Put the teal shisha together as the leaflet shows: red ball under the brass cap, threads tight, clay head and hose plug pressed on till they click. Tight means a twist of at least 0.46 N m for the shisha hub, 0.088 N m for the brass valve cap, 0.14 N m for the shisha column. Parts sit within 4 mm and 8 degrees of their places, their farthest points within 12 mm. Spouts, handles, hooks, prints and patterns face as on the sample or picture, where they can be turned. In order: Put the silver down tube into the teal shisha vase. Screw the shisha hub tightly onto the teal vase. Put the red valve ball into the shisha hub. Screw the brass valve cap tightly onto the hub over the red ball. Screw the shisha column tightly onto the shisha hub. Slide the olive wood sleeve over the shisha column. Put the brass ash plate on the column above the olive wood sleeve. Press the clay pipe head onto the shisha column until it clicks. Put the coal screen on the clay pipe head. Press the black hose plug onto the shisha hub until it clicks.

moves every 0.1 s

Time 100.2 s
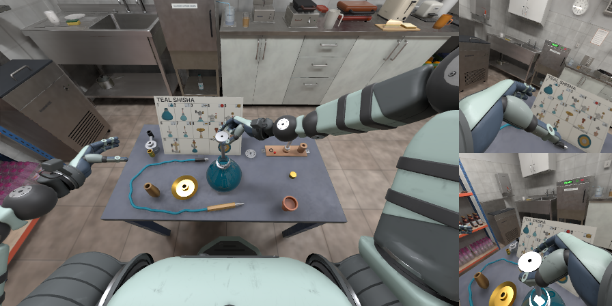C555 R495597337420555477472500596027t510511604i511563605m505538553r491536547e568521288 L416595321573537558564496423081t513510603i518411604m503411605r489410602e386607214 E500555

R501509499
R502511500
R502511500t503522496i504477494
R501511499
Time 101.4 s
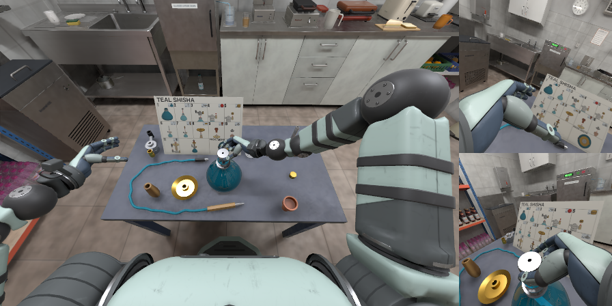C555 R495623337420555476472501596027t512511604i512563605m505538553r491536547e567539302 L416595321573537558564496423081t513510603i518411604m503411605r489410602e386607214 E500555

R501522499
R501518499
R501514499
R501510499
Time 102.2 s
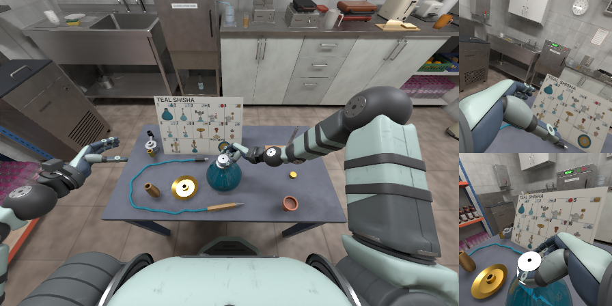C555 R495632337420555477472500596027t512511605i512563605m505538553r491536547e567548306 L416595321573537558564496423081t513510603i518411604m503411605r489410602e386607214 E500555

R501501498t501512499i502489498
Rt500499500i500499500
Ri499500500
Rt500499500i499500500
Ri499500500
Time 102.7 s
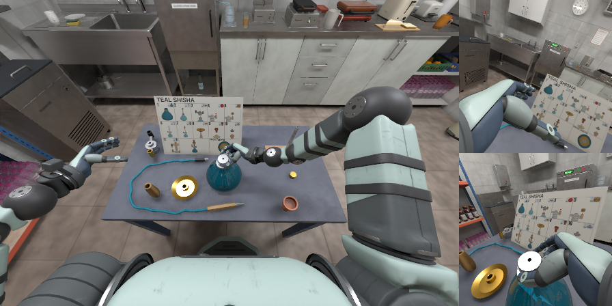C555 R495632337420555477472500596031t512509605i511566605m505538553r491536547e567549307 L416595321573537558564496423081t513510603i518411604m503411605r489410602e386607214 E500555

Rt500499500i500501500
Rt500495500i500504500
R501499499t500493500i501509500m500499504r500499504
Rt500493500i501511500m500498506
Rt500497500i501507500m500499506r500499504
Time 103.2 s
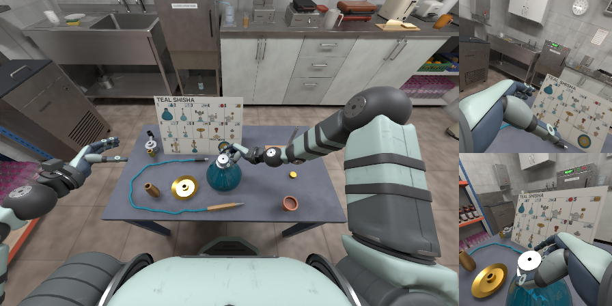C555 R495632337420555476472501596042t512502605i512576605m505536558r491535550e567548307 L416595321573537558564496423081t513510603i518411604m503411605r489410602e386607214 E500555

Ri500502500m500500505r500499504
Ri500499500r500499504
Rm500500502r500499503
Rr500500502
Rm500500501
hold
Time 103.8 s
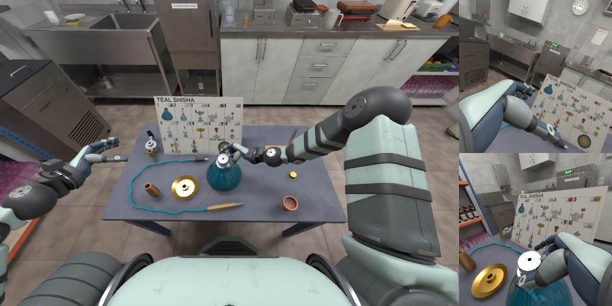C555 R495632337420555476472501596042t512502605i512576605m505536562r491534555e567548306 L416595321573537558564496423081t513510603i518411604m503411605r489410602e386607214 E500555

hold
R506494501
R512489502
R517485503
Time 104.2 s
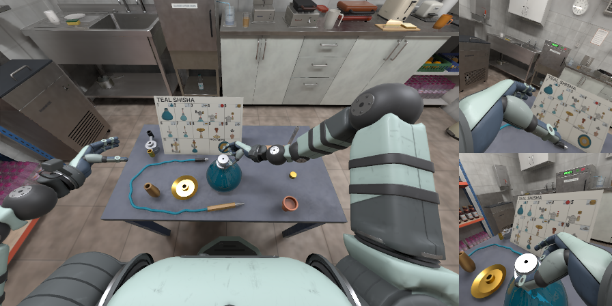C555 R498629337420555476472501596042t512502605i512576605m505537562r491534555e568546305 L416595321573537558564496423081t513510603i518411604m503411605r489410602e386607214 E500555

R520482504
R518483504
R514487503
R508493501
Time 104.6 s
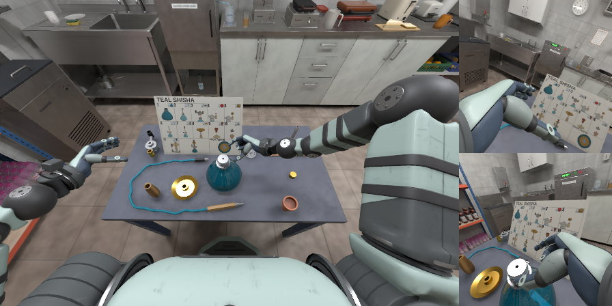C555 R505623339420555476472500596042t512502605i512576605m505537562r491534555e573541302 L416595321573537558564496423081t513510603i518411604m503411605r489410602e386607214 E500555

hold
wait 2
Ri501501500m500500501
Rt500497500i502504500m499501510r500499504
Rt500493500i503508500m499509527r500501521
